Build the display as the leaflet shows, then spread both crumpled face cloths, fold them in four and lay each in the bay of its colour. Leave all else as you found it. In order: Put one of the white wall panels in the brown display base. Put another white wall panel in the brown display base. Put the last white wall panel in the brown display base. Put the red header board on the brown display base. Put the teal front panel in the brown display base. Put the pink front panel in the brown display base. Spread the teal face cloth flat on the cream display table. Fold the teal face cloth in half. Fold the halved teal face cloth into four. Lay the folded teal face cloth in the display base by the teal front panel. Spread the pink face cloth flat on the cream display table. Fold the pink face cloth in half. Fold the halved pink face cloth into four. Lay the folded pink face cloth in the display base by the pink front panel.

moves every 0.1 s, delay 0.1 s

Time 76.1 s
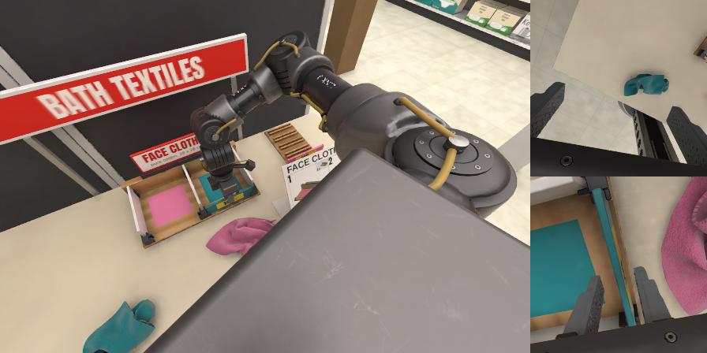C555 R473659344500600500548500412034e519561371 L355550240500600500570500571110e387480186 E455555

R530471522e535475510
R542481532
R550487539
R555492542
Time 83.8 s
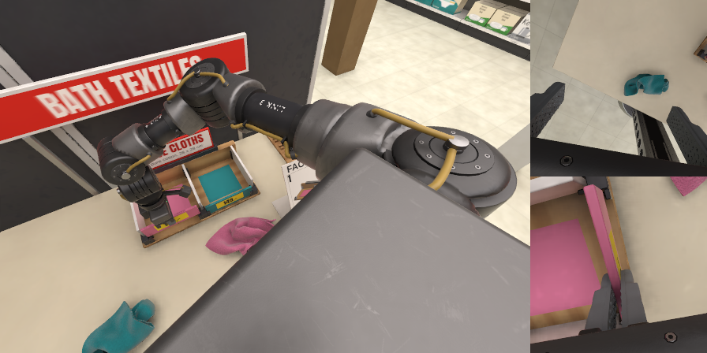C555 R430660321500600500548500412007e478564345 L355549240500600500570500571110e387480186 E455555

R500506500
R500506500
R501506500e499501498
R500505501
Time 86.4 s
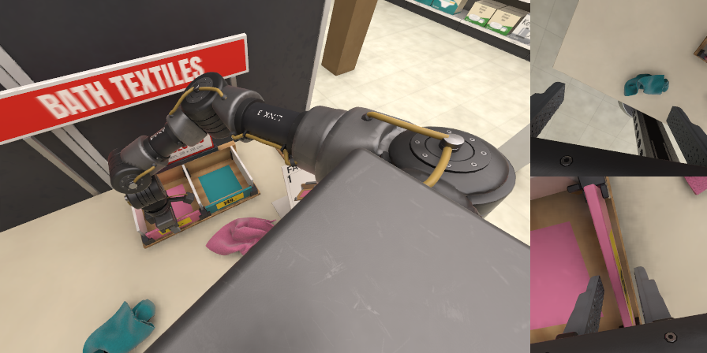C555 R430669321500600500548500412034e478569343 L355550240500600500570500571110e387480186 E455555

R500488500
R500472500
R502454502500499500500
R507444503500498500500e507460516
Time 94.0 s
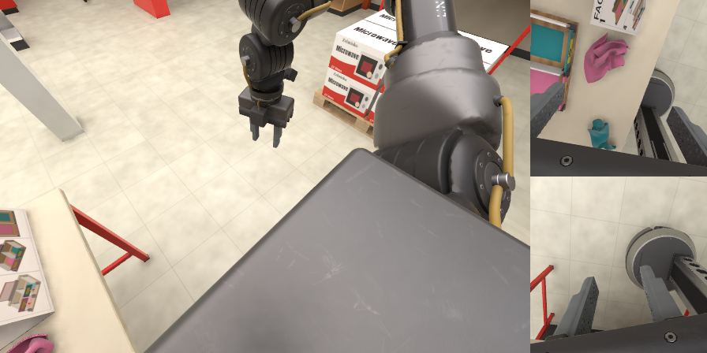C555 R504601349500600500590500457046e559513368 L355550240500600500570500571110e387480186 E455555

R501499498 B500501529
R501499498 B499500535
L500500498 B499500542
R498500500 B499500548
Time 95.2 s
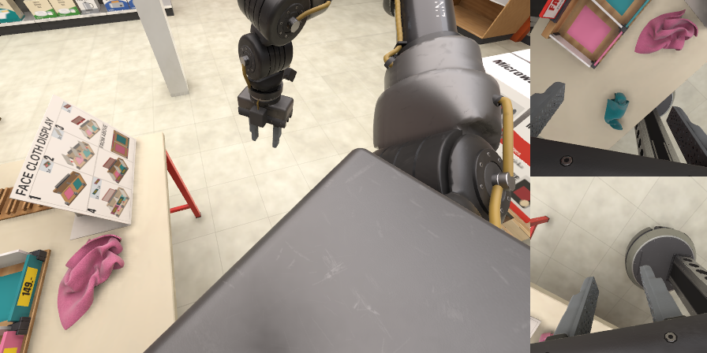C555 R503601349500600500591500458046e558513368 L355549239500600500570500571110e387480185 E455555

B498500585
B497500587
B497500589
B497501589
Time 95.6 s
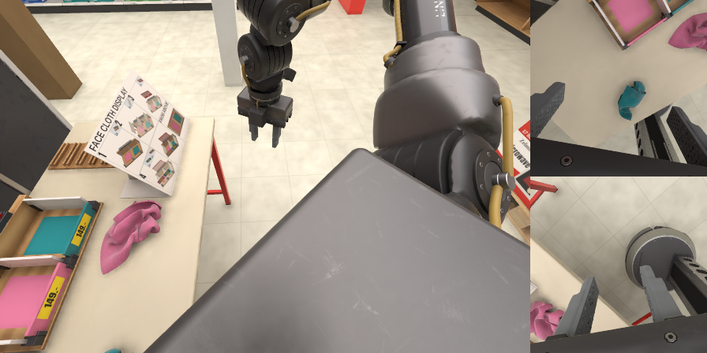C555 R503601349500600500591500458046e558513368 L355549239500600500570500571110e387480185 E455555

L501500499 B498501588
B498501586
B497501586
B497501583
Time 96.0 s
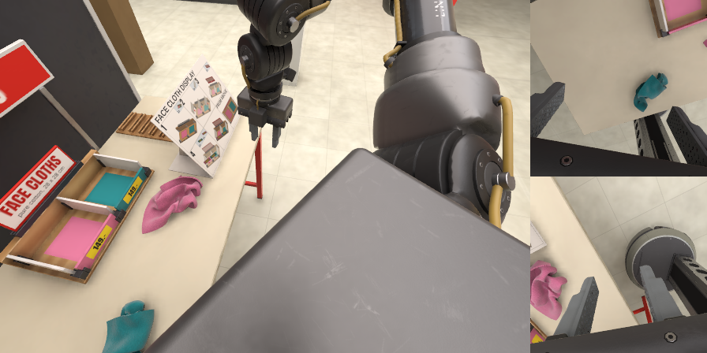C555 R503601349500600500591500458046e562513367 L355550239500600500570500571110e386480189 E455555

B497501580
B498501577
B498501573
B498501568
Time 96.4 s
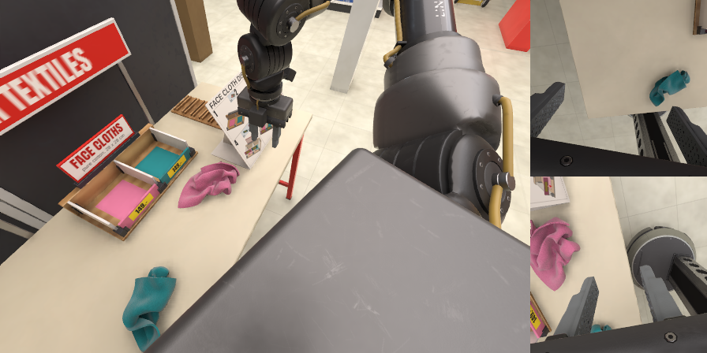C555 R503600349500600500591500458046e561513367 L355549239500600500570500571110e386480189 E455555

B497501563
L501499501 B497501558
R502500500 B498501552
B499501545
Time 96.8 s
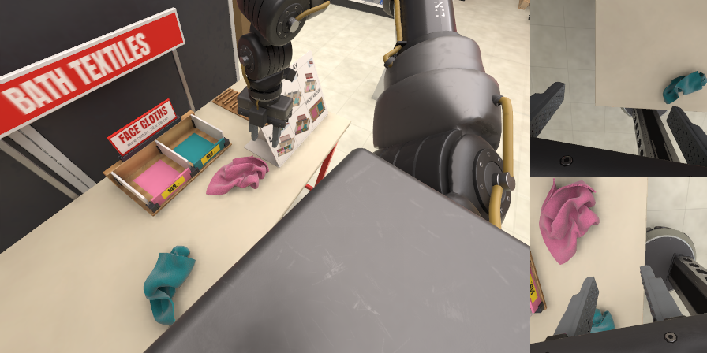C555 R503601349500600500591500458046e558513368 L355550239500600500570500571110e387480185 E455555

B499501538
B498501531
R501500500 B498501524
L501499501 B499501518
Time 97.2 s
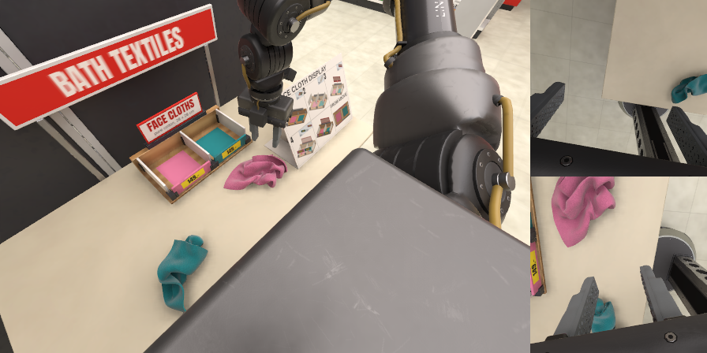C555 R504601349500600500591500458046e559513368 L355550240500600500570500571110e387480187 E455555

R502500500 L502499501 B500501510
R501500501
L500501502
hold
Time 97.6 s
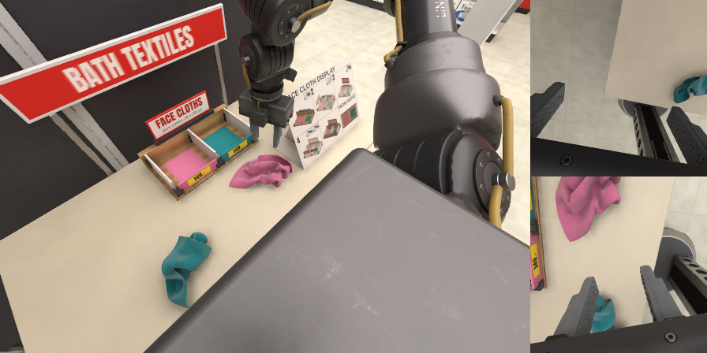C555 R504600349500600500591500458046e558513369 L355549240500600500570500571110e387480186 E455555

hold
hold
hold
hold
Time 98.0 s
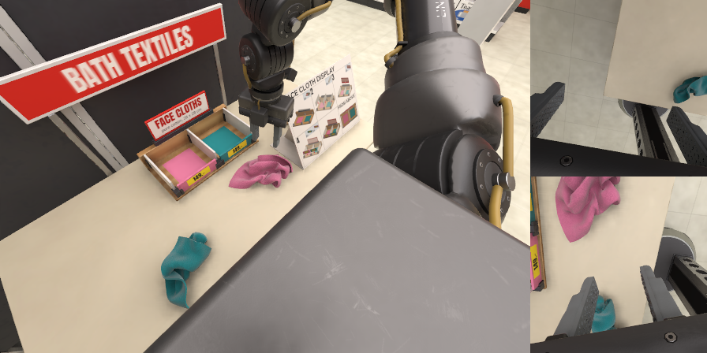C555 R504601349500600500591500458046e558513369 L355549240500600500570500571110e386480186 E455555

hold
B500500500
E514501
E542504
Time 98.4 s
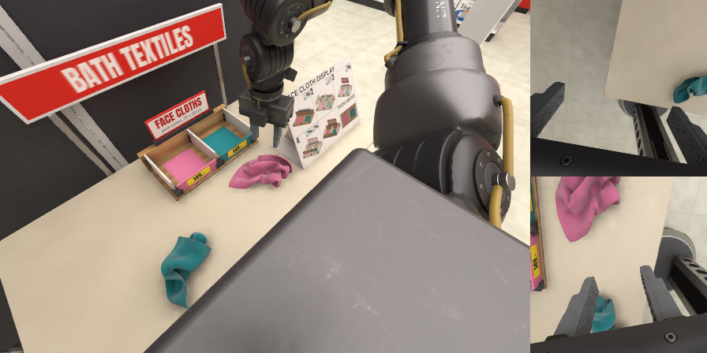C555 R504601349500600500591500458046e558513368 L355550240500600500571500571110e387480186 E455555

E576507
E602509
E608510
E593508
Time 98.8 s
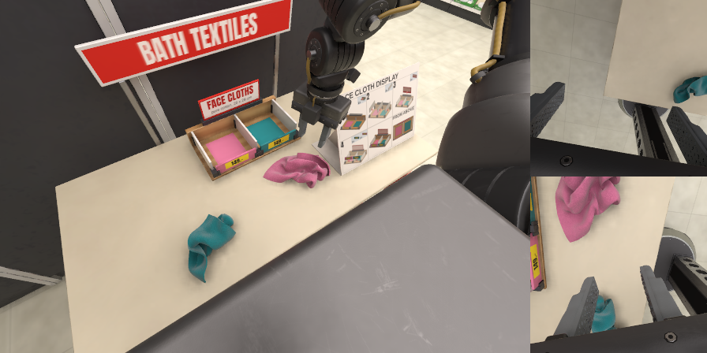C556 R539600344500600500574500433046e597512346 L364549285500600500588500547110e378480224 E472557

E561506
hold
hold
hold
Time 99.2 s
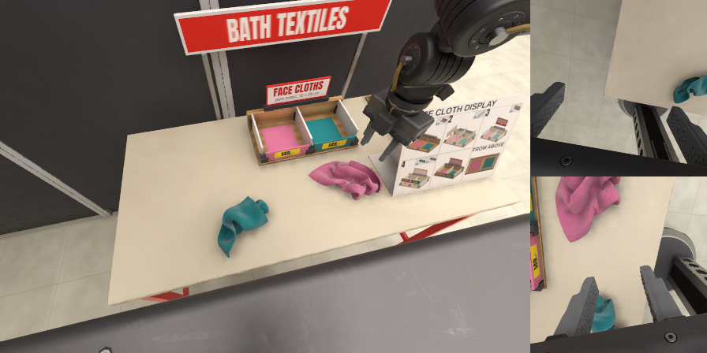C558 R567600331500600500554500416046e624512318 L383549320500600500598500522110e381479257 E488558

hold
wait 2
R489508500499502500500 L509511499500505500494
R475517501499505500500 L518523499501510500481
R460527504498507500500 L528538500501515500500
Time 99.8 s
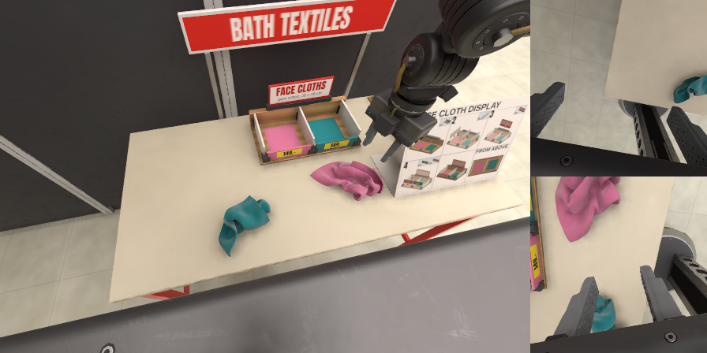C558 R566601331500600500553500415046e623512319 L385550321500600500598500519110e380480258 E488558

R450533505498509500500 L534547501502519500483
R445538505497510499500e440518538 L538553500502521500500e492517514
R445538504497511500500e438522534 L540552499502522500489e495519520
R445539503498511500500e438526529 L543552496502522501500e496525528
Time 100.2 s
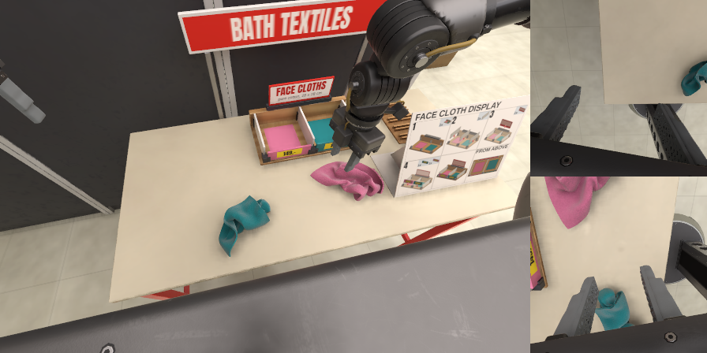C558 R548613332501600496542496409046e603517333 L398567320499600502600501495079e376486261 E488558

R445538503498511500500 L544552495502522501491e497531533
R444539504498511500500 L543552494502522501500e504529536
R444538505498511500500 L542552493502522501494e511525537
R445538504498510500500 L541551490502521501500e517523538
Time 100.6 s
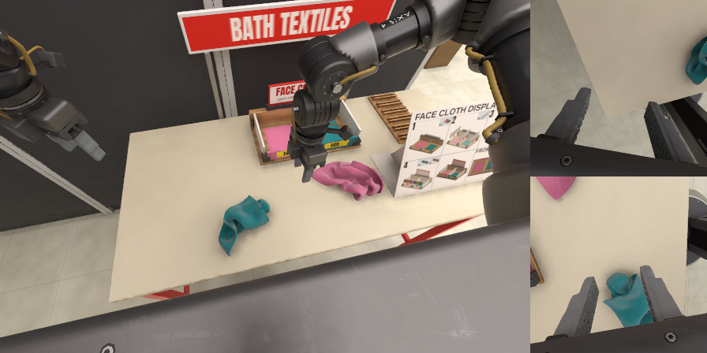C558 R526629333501600492528492404046e578529343 L415589319498600505593503464059e376497275 E488558

R445538504497510499500 L543551487502522501495e523525541
R445538504498510499500 L543549484501521501500e528527542
R447536504498510499500 L542548483501521501500e533530542
R457530503499509500500 L541548481501520501500e540535542
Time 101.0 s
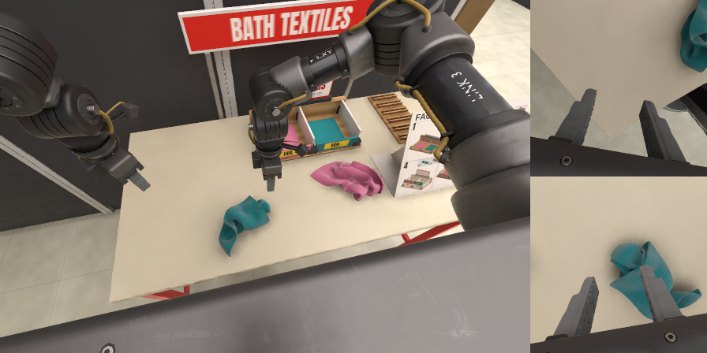C558 R503645335501599488514488402046e554543345 L432609314498600507579506438048e385507291 E488558

R468521503499507500500 L542547478502520501500e545538541
R484511503 L542546476502519502500e552541539
R495504501 L542546474502519502500e557545534
L541545475501519502500
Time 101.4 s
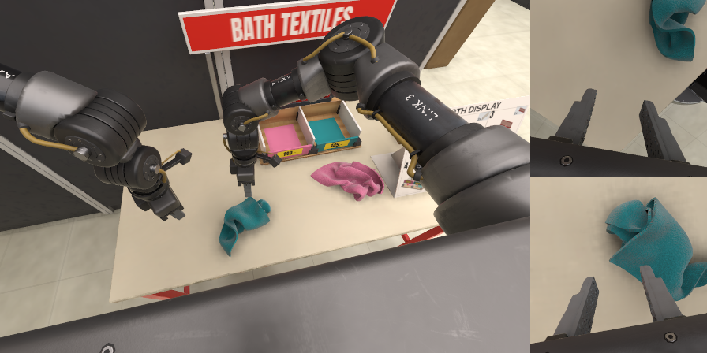C558 R490654336501599486504486401046e541552342 L447627307498600510561509421048e404522308 E488558

L542545474501519502500
L541545474501519502500
L539543475502518502500e555560507
L532535479501515502500e542552500
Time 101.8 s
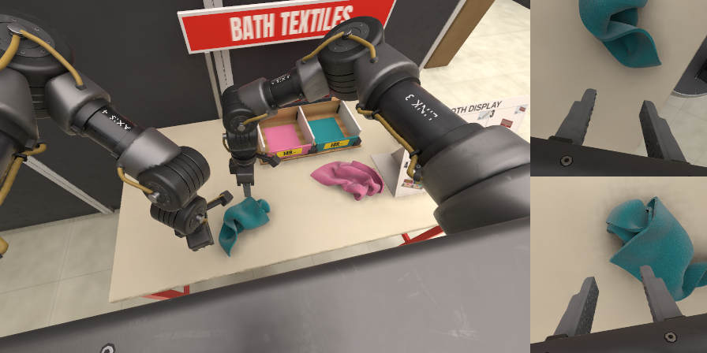C558 R489654336500599486504486401046e541552342 L465647295498599512534512407048e428542318 E488558

L524526484501511502500
L512514492501506501500
hold
hold
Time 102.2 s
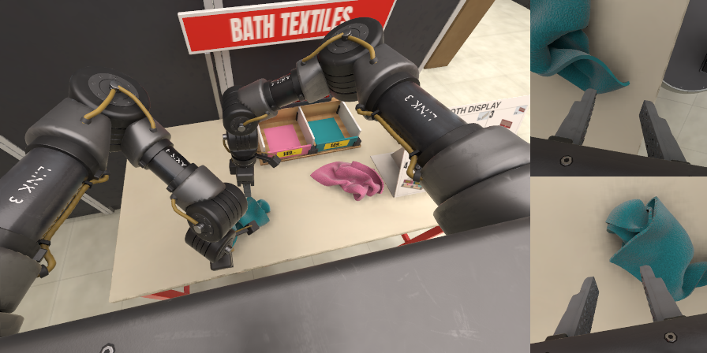C558 R489654336500599486504486401046e541552342 L476659289497599514518514403048e442558318 E488558

hold
hold
R500508499 L500510502
R501518498 L500520503e488525496
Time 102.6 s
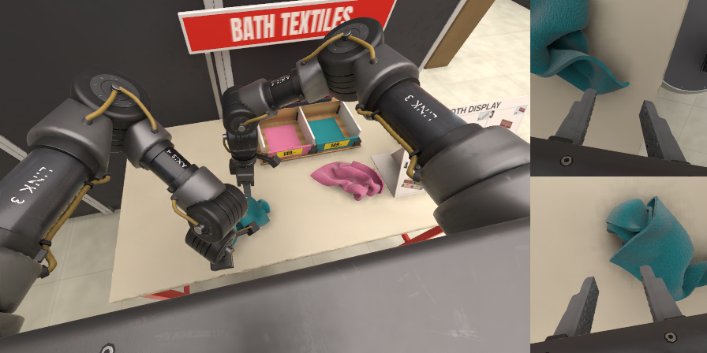C558 R490654336500599486504486401046e541552342 L476659289498599514518514403048e442558317 E488558

R500526497 L500526503e483535494
R499527497 L499526504e485532493
R499526496 L499524504
R501525496 L499521502
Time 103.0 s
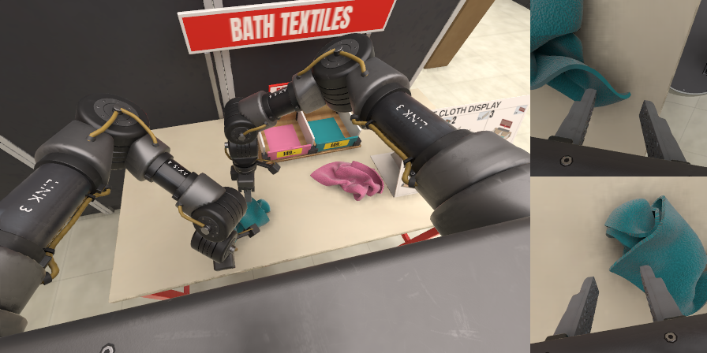C558 R490663335501599486504486401046e539559341 L476668290497599514518514403048e437569315 E488558

R501523497 L500518502
R500520497 L500515502
R500512498 L500509501
hold
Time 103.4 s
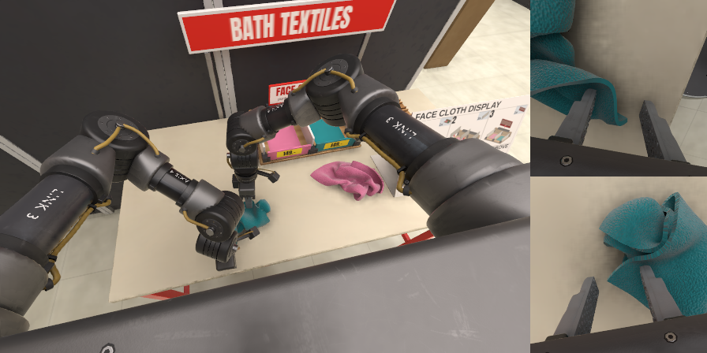C558 R490672334500599486504486401046e538566339 L475676292497599514518514403048e434576314 E488558

hold
R500502499500500500460 L500503500500500500460
R500502500500500500460 L500503500500500500460
R500502499500500500460 L500503500500500500460
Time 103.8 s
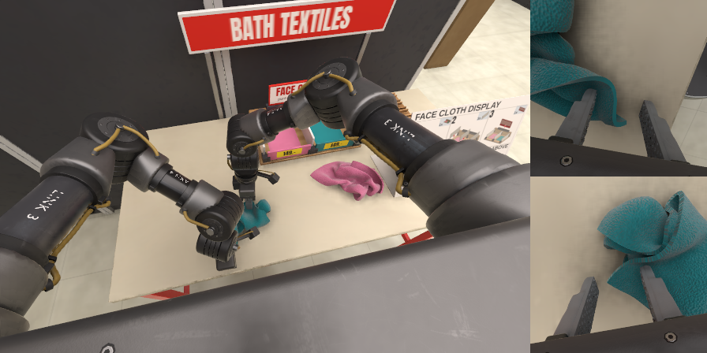C558 R490673334501599486504486401041e538567339 L475676292497599513518514403047e434576314 E488558

R500502501501500500490 L499502501500500500460
R500503502501500500490 L500501501500500500471
R500503502501500500495 L500502500
R501502500500500500493
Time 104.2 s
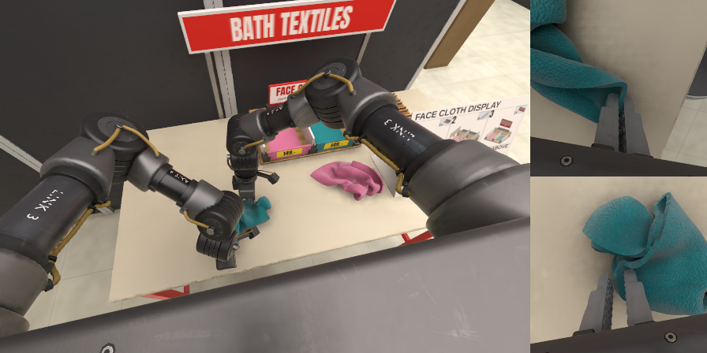C558 R489673333500599486504486401007e538567339 L475676292497599514518514403003e434576314 E488558

R501502501501500500495
R501503502
hold
hold
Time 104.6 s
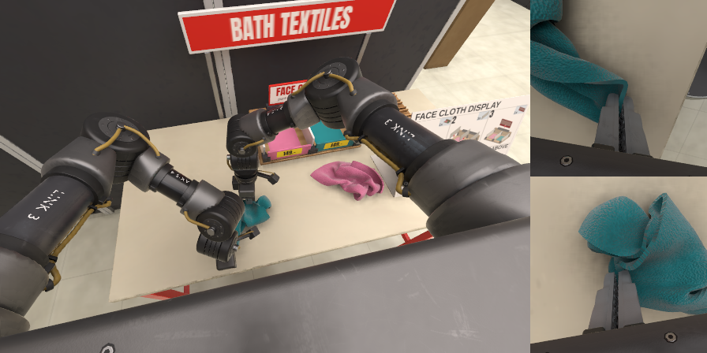C558 R489673333500599486504486401003e538567339 L475676292497599514518515403003e434576314 E488558

hold
R504490505501500501500 L499489504498502498500
R508476510502499504500 L498474509498505496500
R512461515502498507500e533467514 L496458517498508494500
R514452516502497508500 L496449520498510492500
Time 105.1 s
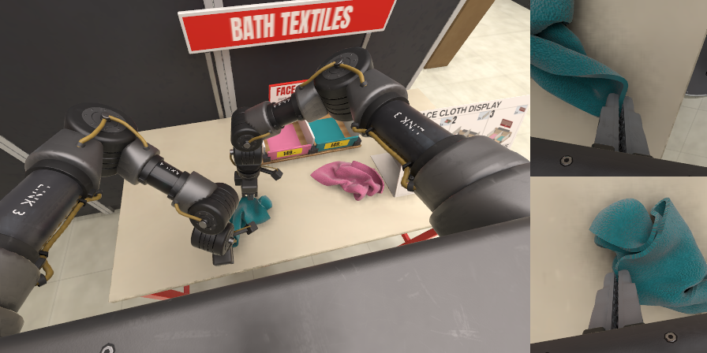C558 R491668335498599487505487401003e542563341 L475671294500599513515513402003e431572314 E488558

R515446516503497509500 L495444521498511492500e456447501
R515445516503498509500 L495443521498512492500e455447497
R516447516502498508500 L495443522499512492500e458450492
R517448517502497508500 L496444525499512492500e461453487
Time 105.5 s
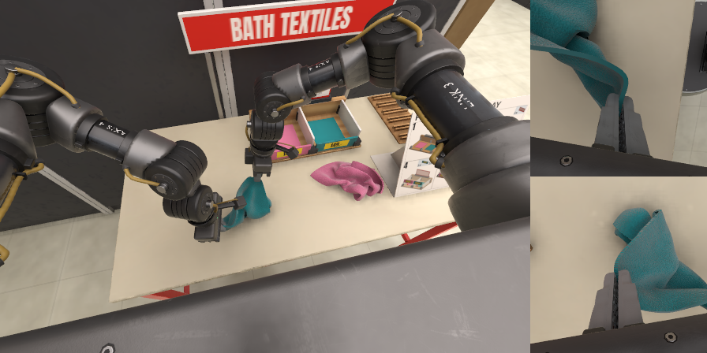C558 R497646342485598491510493401003e559548345 L473647303514599509500509400003e414552315 E488558

R519450516502497507500 L497448528500512494500
R521450517502497506500 L499449533501512495500
R525453517502496504500 L500452538501512497500
R528456516502496502500e533469490 L501455541502512498500
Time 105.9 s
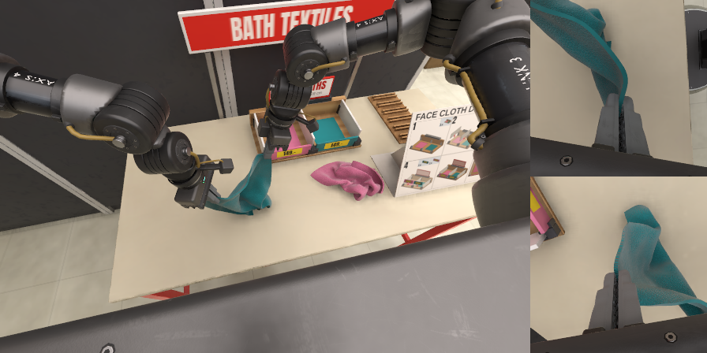C558 R504627348477597493514496401003e576534344 L472628313522597507486510401003e401534310 E488558

R530460515501496501500e531469488 L503459544502512499500
R530461516501497501500 L503461546503512500500
R530463516501497500500 L504462547503511501500
R528465517501497500500 L503465547503511501500e518475500
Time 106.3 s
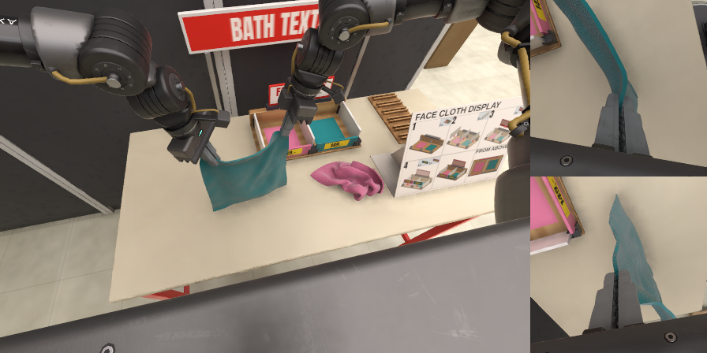C558 R516610355475597494519499402003e589522340 L472610331525597505470513405003e401522307 E488558

R521475521500497500500 L501474546503509501500e520482502
R513485527500498500500 L497485546503506500500e520490504
R502497533 L494498543502503500500e518502507
R496507534 L491508538501502500500e516508508
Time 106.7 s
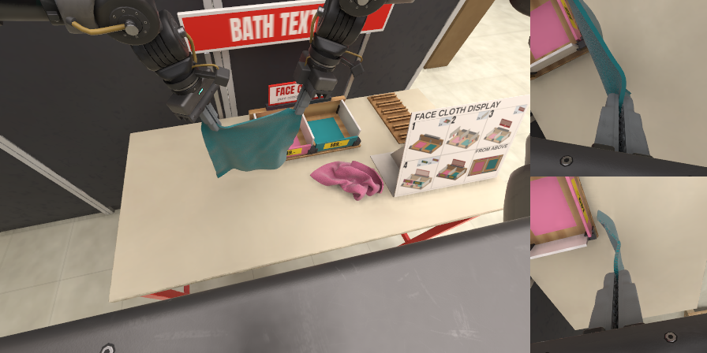C558 R525599365474596494523500403003e594516337 L472599352525597506458516410003e408515308 E488558

R496521519 L494522520
R500531500 L499532499
R506540477 L505540476
R510543461 L509544460
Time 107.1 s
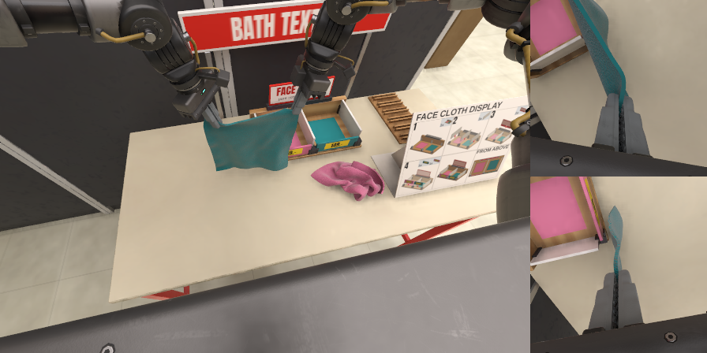C558 R524606371475597493523499403003e590520338 L471606358526597505457516411003e413520310 E488558

R512546453501499500500e524524498 L511546452
R511546452 L510546453
R511547453 L510548453e498531504
R511547453 L509548454e501532504
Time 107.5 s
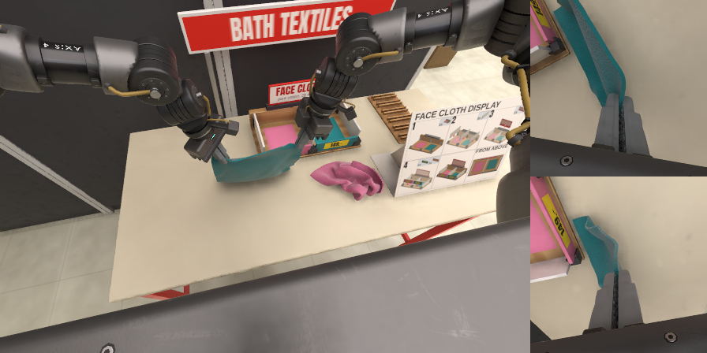C558 R528627353475597494523500403003e597531339 L475627340525597506458517411003e407532312 E488558

R512547453 L510547454e504533504
R512547453 L511546453
R512547452 L511547452
R511546453 L510546454
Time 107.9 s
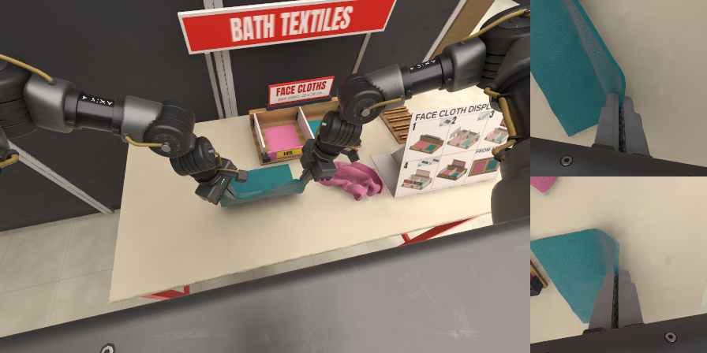C558 R533646334475597494523500403003e602544338 L480646321525597506458517411003e409546313 E488558

R511545454 L509545456
R510543456 L509543457
R510538459e510543487 L509538460e514539496
R509531463e511539486 L508531464e514533495
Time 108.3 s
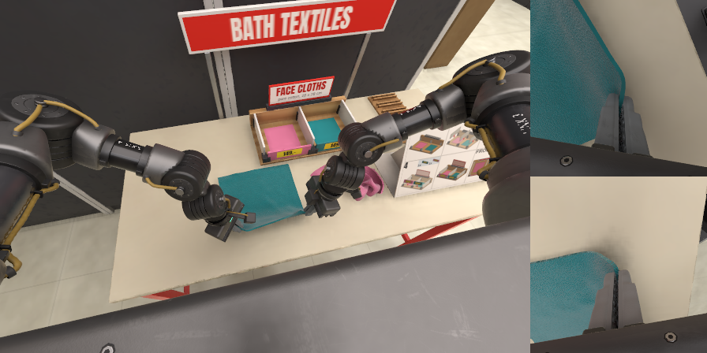C558 R537664316475597494524500403003e605561336 L484664303525597506458517411003e413564313 E488558

R508524468e509530487 L507524469e512527496
R506518474 L505518474
R504509484 L503510485
hold
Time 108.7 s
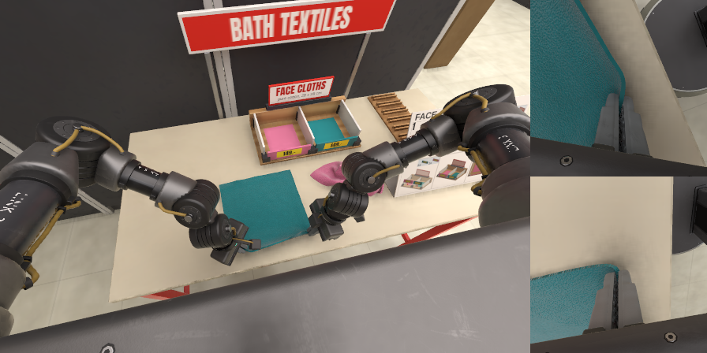C558 R540673305475597494523500403003e608574331 L487673292525597506458517411003e418576311 E488558

R500500499
hold
hold
hold
R500500500500500500533 L499500499500500500533
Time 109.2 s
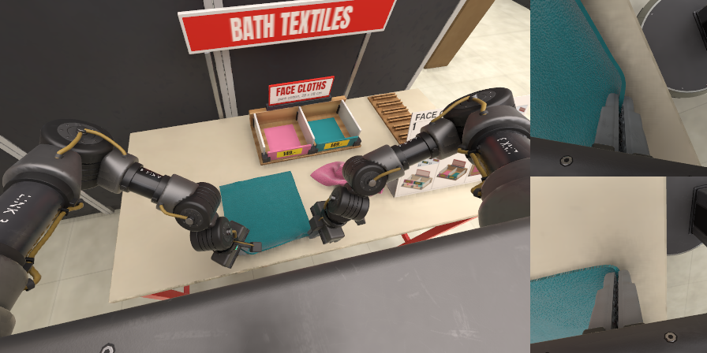C558 R540673304475597494523500403003e608575330 L487674291525597506458517411003e418577311 E488558

hold
hold
R500499500
hold
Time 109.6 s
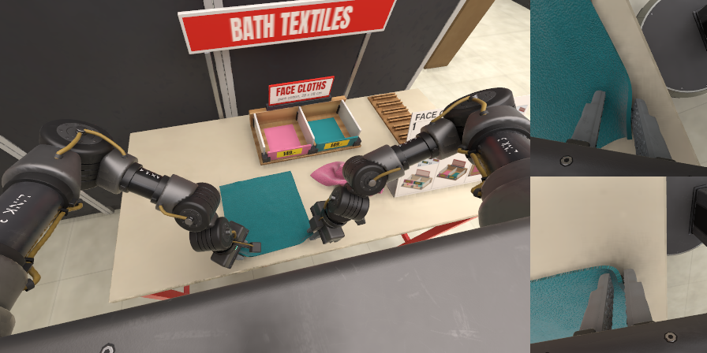C558 R540673304475597494523500403021e609575330 L487674291525597506458517411036e418577311 E488558

hold
R501494499500500500508 L500493499500500500508
R503483497 L499482496
R504477496502495499500 L497477494501500501510
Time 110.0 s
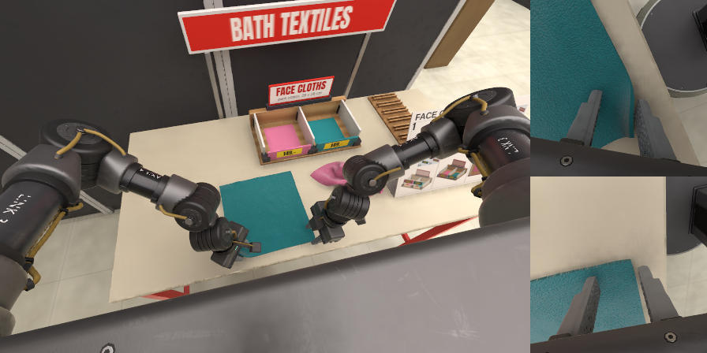C558 R540673304475597494523500403044e609575330 L487673291525597506458516411036e418577311 E488558

R504481496506486498500 L495481493501501504500
R502488496509477497500 L493489493502502506500
R502493497511471496500e478494512 L491493493503502507500
R502495498512467494503e474500512 L490495493503502508500
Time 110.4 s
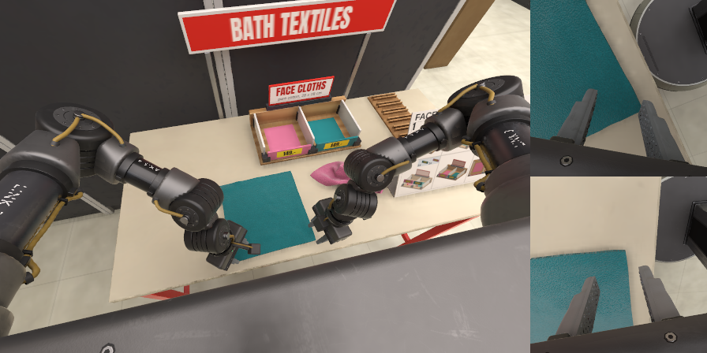C558 R542665303478597497540506408044e607570333 L485665289521597507456516412046e422570314 E488558

R502495498512466493500e472505510 L490495493503503509500
R501495497510469494500 L491495493502503508500
R501496498508475495500 L493496494502502506500
R501498499506484496500 L495498497502501504500e513500501
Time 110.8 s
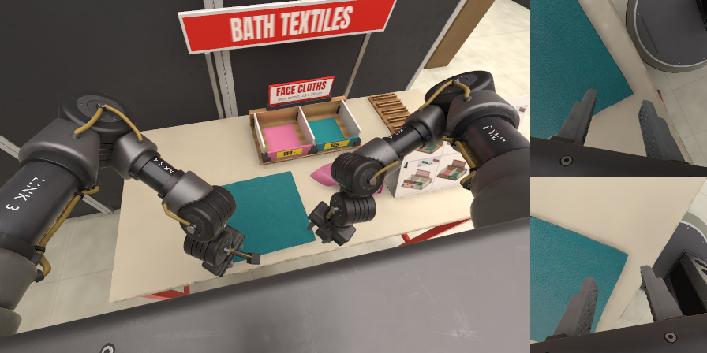C558 R542663301485599504577514437047e597571337 L481663286511599511451515414046e433566316 E488558

L497499499e507502499
L499500500500500501500e502501500
hold
hold
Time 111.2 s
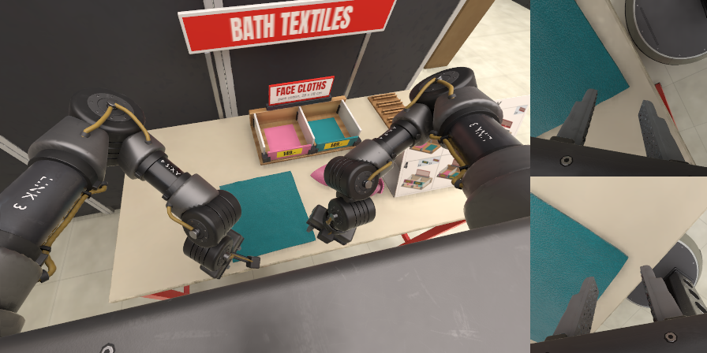C558 R543662301488599508585514450047e592571339 L480663285507599512450514415046e437566316 E488558

hold
hold
R498509502 L501508502
R496518503 L502517503
